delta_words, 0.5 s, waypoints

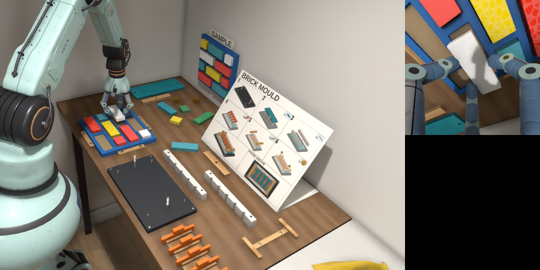R -250 789 1221, 0 100 -1, -88 0 47, 43, tips 0 -29 146, 28 16 147, -25 13 146. Base. Camera 844, 5 58 81, 100 -9 0

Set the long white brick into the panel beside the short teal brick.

R right 2 down 8 near 4 ccw 2 close 15t500503499i494496498m504501499 B500500500
